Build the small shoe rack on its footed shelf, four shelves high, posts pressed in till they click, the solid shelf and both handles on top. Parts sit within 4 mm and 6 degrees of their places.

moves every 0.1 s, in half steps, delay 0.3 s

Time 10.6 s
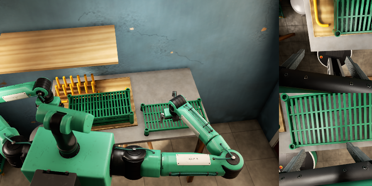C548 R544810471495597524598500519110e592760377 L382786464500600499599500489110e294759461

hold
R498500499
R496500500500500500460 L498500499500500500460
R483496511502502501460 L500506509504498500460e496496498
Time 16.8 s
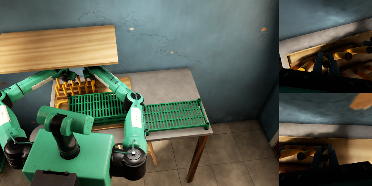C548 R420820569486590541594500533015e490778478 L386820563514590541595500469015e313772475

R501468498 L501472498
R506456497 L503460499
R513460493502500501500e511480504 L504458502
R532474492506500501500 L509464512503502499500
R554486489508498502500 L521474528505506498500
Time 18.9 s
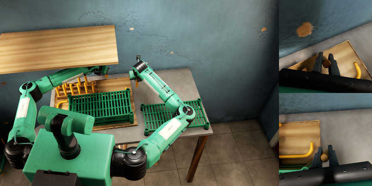C548 R501806551490588546597499523015e559776452 L446807571527578556589501455015e353770491

R606496474496506500500 L581498456502502501500
R606496474 L580498455
R605496476498504499500 L577498451500502500500
R605498476498504499500 L575498448499502502500
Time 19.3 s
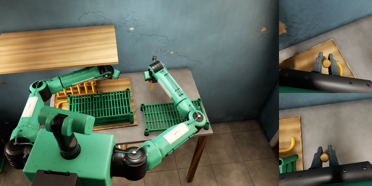C548 R525805546492590543598500519015e569774441 L465808562527577557589503454015e366769492

R603498475498504499500 L571498446496504503500
R603498475498504499500 L569498442496504503500
R605498476500504500500e524490461 L566496434494506503500
R603500475500504500500 L562496429491506504500
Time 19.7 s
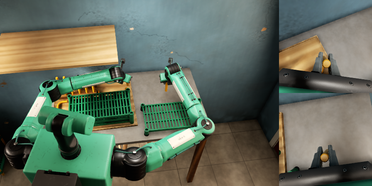C548 R548805541493590542599500516015e577774430 L482808551527579556588503453015e379768492

R606500474 L557496426488508505500
R603502475501502498500 L550494422487508507500e551500487
R600502475501504498500 L542494420485508506500e548502488
R593500476 L533496424485510506500e538502489
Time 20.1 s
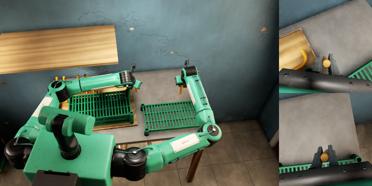C548 R569806536494590542599500514015e581772423 L495808539527582550586503449015e389767490

R580498480502502501500 L526494437486508504500
R559498485 L517496452489506503500
R537498491500502500500 L509496466494504503500
R514498496
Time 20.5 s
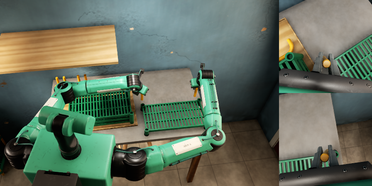C548 R590807531495590543599500512015e584771416 L504807522526588540582501443015e398767488

hold
hold
hold
hold
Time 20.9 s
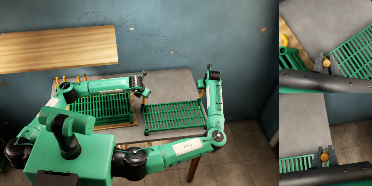C548 R597807529495590543599500512015e584771415 L506806517526590535581500441015e401766487

R495496497 L496498498
hold
R495496497
hold
hold
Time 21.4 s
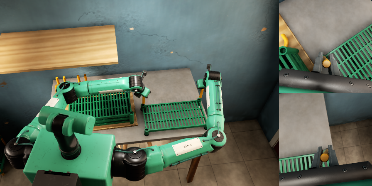C548 R597807529495590543599500511015e585771415 L506806517526590535581500441015e400766487

R494502490 L492504493
R492510482 L489510491
R493516484 L489516494
R497520494 L495522497
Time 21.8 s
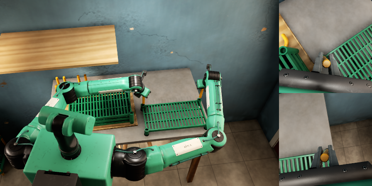C548 R596807529495590543599500512015e585771414 L505807517526590535581500441015e400766487

R496526498 L498528499
R498528499 L498526499
R498518499 L497522496497500501500
hold
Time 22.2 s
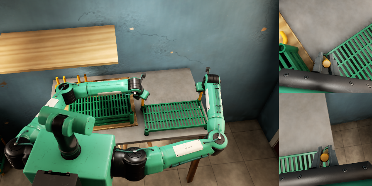C548 R596811527495590543599500512015e585772412 L504811516526590536581500441015e399768487

R499504497
hold
R499506497 L499504497
R499514497 L499512497
R499522497 L499520497
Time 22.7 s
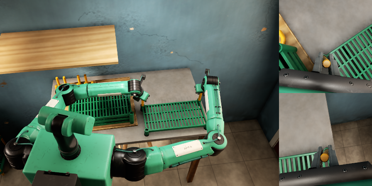C548 R595814527495590543599500512015e585773412 L504814516526590535581500441015e399770487

R499524497 L498522499
hold
hold
R498530499
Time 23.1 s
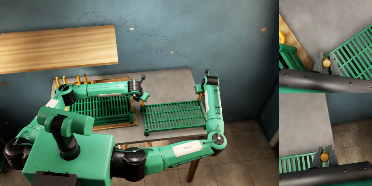C548 R595814527495590544599500512015e585773412 L504814516526590536581500441015e399770487

R498534499
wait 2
R501510498 L499510497
R501492498 L499500497
R499486497 L497498496
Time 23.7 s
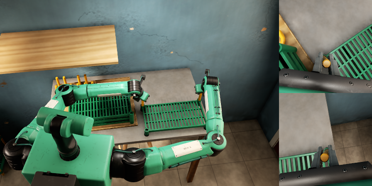C548 R595814527495590544599500511015e585773412 L504814516526590536581500441015e399770487

hold
hold
L495498497
hold
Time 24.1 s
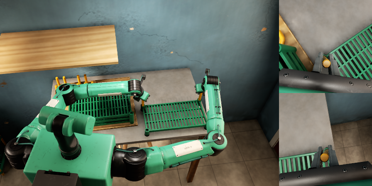C548 R596813527495590543599500512015e585773412 L505814516527590535581499441015e398770487

hold
R497502496499500502517 L496500498501500503517
R497506496
hold
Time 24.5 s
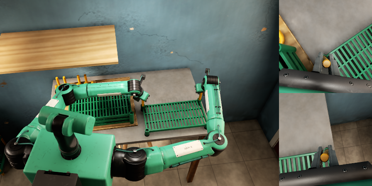C548 R596813527496590544599499512015e586773411 L505814516527590535581499441015e398770487

R497498496 L497494496
R499484486 L493488492
R501468473e508486482 L488478484
R502456463e512476475 L483468477
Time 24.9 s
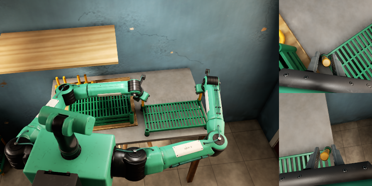C548 R596814527495590543599500512032e586773411 L504814516526590535581500441032e398770487

R500452459e511482472 L478462474
R482464470 L479466477
R461476483502498501500 L481474480
R436482492504496502500 L475484491499498497500e484502505
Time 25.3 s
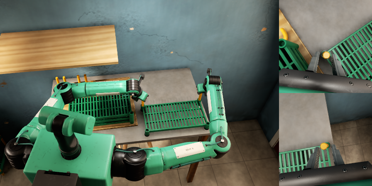C548 R596806520495590543599500512032e588769405 L501808512526590535581500441032e395767488

R414484494504494502500 L464490499500494496500e467510507
R399486497504494502500 L451496505501492494500e457514508
R392488497504494502500 L441500508502492492500
R387490502504494502500 L431502512502490492500
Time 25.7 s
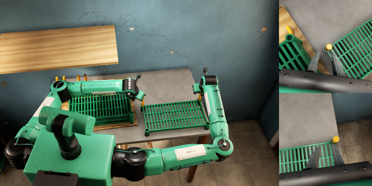C548 R583802518493589545599501514032e589768402 L496804510527589536582499443032e390767490

R390492505504496502500 L428502515502490492500
R388496509504496502500 L422502516502490492500
R389498510504496502500 L422502516502488492500
R390500512504498502500e483512548 L422502516501488494500
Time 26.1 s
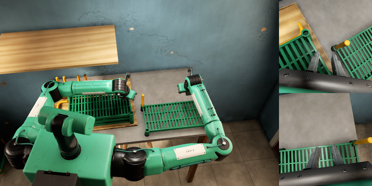C548 R560800519491588547598501518032e588769405 L482804513529587540586495449032e375769492

R390502512504498500500e479510555 L422502516502490496500e430516494
R391502515e472516562 L421502518501490498500
R390502517e466518570 L421502518501490498500
R389506519502498501500e464514569 L421502518503490499500
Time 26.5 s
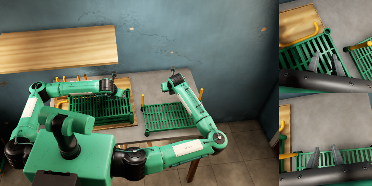C548 R536801522489586549598501519032e585772415 L465805517530585544589492456032e358772491

R389506519503498499500 L421502518502490501500
R392506518503498499500 L421500518501490503500
R393506521 L420500520500490504500
R393506521502498501500 L419500519500490504500
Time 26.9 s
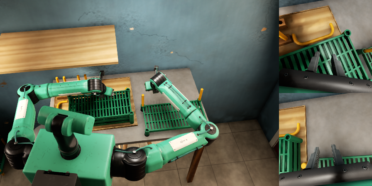C548 R513802526489586550598501520032e577775430 L448806521527584547592492463032e343773489

R393506521501496498500 L419500519500490504500
R391508520501496498500e431508571 L420500517500490504500
R391506520501494498500e429506566 L421500518499490506500
R393506521500492500500e424504563 L422500521497490505500
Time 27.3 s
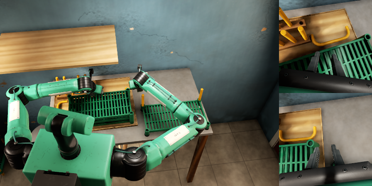C548 R490804532489585551597500522032e564778446 L431806526520585549595495470032e330772484

R391504520498490499500 L422498521495488504500
R392504518498488499500 L420498520495488504500
R392502518496486498500 L421498518495488504500
R392500518496482498500 L423496519495486504500
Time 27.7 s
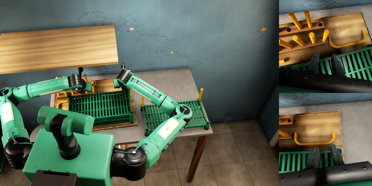C548 R466806537487586549596499528032e548779460 L414806530514586549597497477032e319770479

R395498517496478498500 L428496519495486502500
R399496513494474499500e416486536 L436496517495488502500
R406494510492474498500 L446496516495490502500
R427494508494480499500 L459496512496492503500
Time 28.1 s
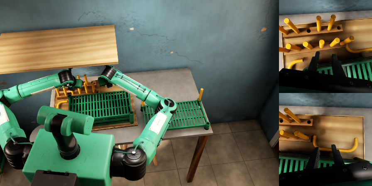C548 R442807542482588544592499540032e529779470 L397806535507588546599499487032e310769474

R450496504496484500500 L471496507496494503500
R477496501 L486496501499496502500
R494496499
hold
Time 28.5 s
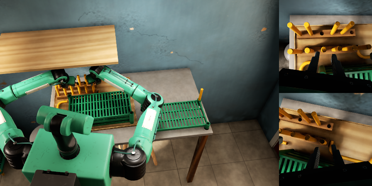C548 R426806544477590536584500554032e515776475 L387806538503590543600500493032e305768471

hold
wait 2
R504500497 L504498497
R506500497 L505498498
hold
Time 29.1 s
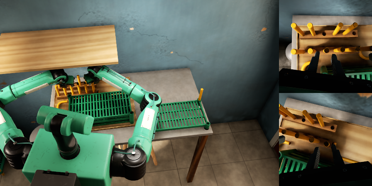C548 R425806544476590536583500555032e514776475 L386806538503590543600500494032e305768470

hold
hold
R497514505 L502514505
R494532511 L504532514
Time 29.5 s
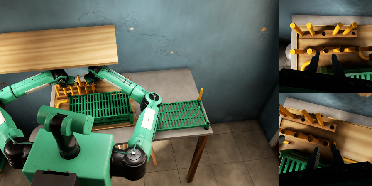C548 R425806544476590536583500555032e514776475 L387806538503590543600500494032e305768471

R491546516 L503544520
R491548520 L504548523
R491544516503498499500 L503544520
R493536512 L501536514
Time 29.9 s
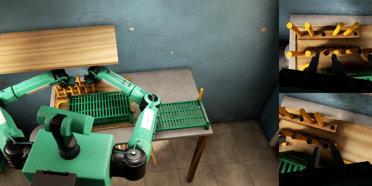C548 R424812547476590536583500555032e512779475 L387812541503590543600500494032e307770471

R497518505 L502518508
R500504500 L502504501
hold
hold
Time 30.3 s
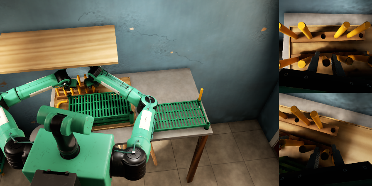C548 R422820550476590536583499556032e509783475 L387820545503590543600500494032e308774472

R502498496500500500468 L501498498500500500468
hold
hold
hold
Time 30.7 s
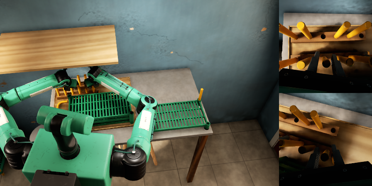C548 R422820550476590537583499556032e509783475 L387820545503590543600500494030e308774472

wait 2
R501494498 L501494498
R501478498e498486504 L501482498
R503462499e499476506 L502466496
R510460499 L501454494503500499500
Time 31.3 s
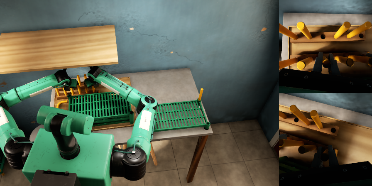C548 R422820550476590536583499556015e509783475 L387820545503590543600500494015e308774472

R516466500501500503500 L501450494505500498500
R541480504504500502500 L503454486513500498500
R561492506506500501500 L508456477519502495500
R585500508506500501500 L513454468524506490500
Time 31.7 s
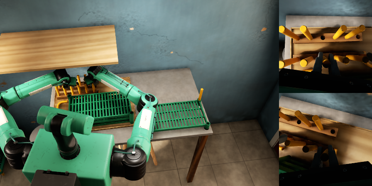C548 R423814550476590536583500556015e511778476 L387813545504589544600499494015e307771472

R596500508506500501500 L520452463526508487500
R607498504506500501500e580504471 L528452458526510487500
R607494500504500500500e579498468 L535454453524514486500
R609492496503500499500e573498467 L547458448520518484500
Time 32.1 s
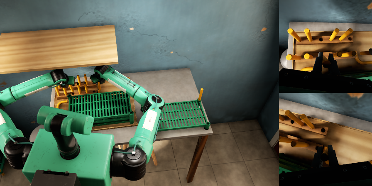C548 R437812552475588540583498556015e524780471 L389803540509582557599495491015e301770467

R607490493502500496500e567498466 L556464444516520484500
R604486489500502496500e563494464 L563466444511522483500
R607484484497502496500e561490463 L569470442511524483500
R606484481497502496500e561488460 L573474442509524484500
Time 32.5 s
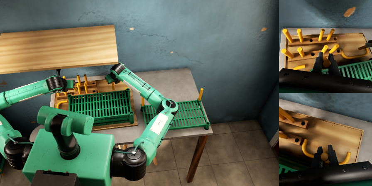C548 R458812552475587543583497556015e538780466 L396795531522570568597488481015e298770464

R606482478497502496500 L577478440505524487500
R603482475496502495500 L578482442501524489500
R603482470496502495500 L578486445501524489500
R602484468497502496500 L580490446500522491500
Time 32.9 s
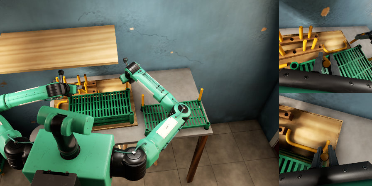C548 R484808548478588542584494554015e556777454 L412788517544560567590478461015e300772465

R601484462497502496500 L580492446499520493500
R600486459496502495500e549486445 L579496448499518497500
R597488457e548482442 L578498450498518499500
R596490455496502498500 L577500451497516501500
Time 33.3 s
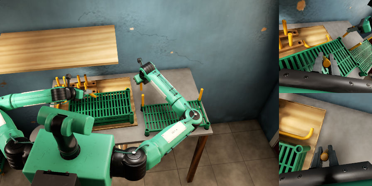C548 R503805543481589541584493554015e565776446 L427786507557556560581473448015e306774470

R593492451 L578504454496514503500
R593494448 L579508457495512504500
R592496446497502501500 L579512457496510507500
R588498444 L577514460496506511500
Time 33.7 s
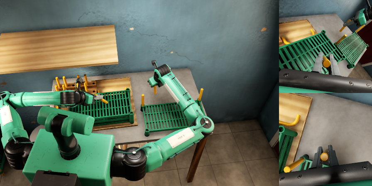C548 R527803532484591539585493552015e578772428 L447786495566557550573471438015e325776482

R589500442 L576518462495504513500
R587500441499502502500 L577520465494502515500
R586500440 L574522465493502517500
R584502439499502502500 L573522467495500518500
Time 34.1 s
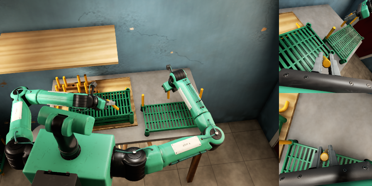C548 R547803520484591538585494552015e586770411 L465789487564563543570473434015e346775489

R583504436 L574526470496498520500
R583502436500500504500 L573526472495496522500
R583504436500500504500 L572526473495496522500
R581506435498502504500 L572528473495496522500
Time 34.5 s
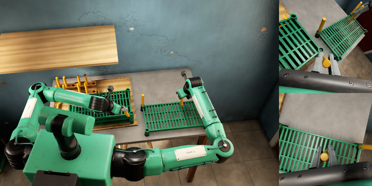C548 R566803507483591538586495551015e591767394 L482794480556573540573479435015e371771492

R580506434499502502500 L569528474494494524500
R578504438501502503500 L562526475495494522500
R570504443 L553522479497496519500
R552502456499500502500 L541516484497496514500
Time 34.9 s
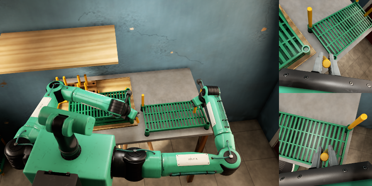C548 R585805493480591537586498550015e592761378 L498801474541584537578490438015e395767488

R535500469499500502500 L528508490499498511500
R519500483 L515504494499500506500
hold
hold
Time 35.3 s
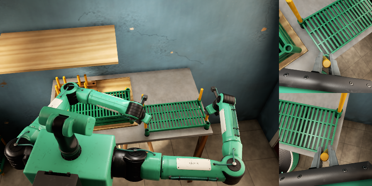C548 R599806482479590538587500550015e591757370 L509806470527590535581499441015e410765483

hold
hold
hold
R496496498 L496498498
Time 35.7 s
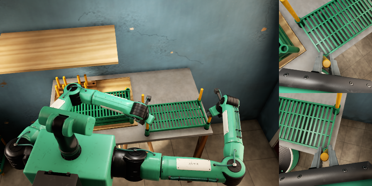C548 R600807481479590538587500550015e591757370 L511806470526590535580500441015e411765483

R494496499
hold
L496498498
hold
hold
